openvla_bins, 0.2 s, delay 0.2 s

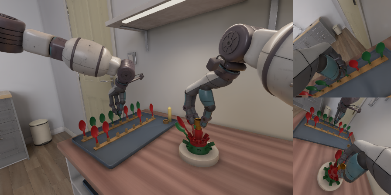R 175 76 475, 7 97 22, -42 -18 89, 17, tips 22 40 152, 33 78 154, 8 77 153. L -154 76 790, 5 98 22, 76 10 -65, 0, tips 21 -50 152, 33 -63 154, 8 -63 154. Base. Camera 323, -7 -97 -23

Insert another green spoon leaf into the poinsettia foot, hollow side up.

127 127 129 130 159 135 4 129 134 125 128 126 127 127 125 126 128 112 123 125 130 126 0 128 128 128 128 128 128 128 128 128 128 128 128
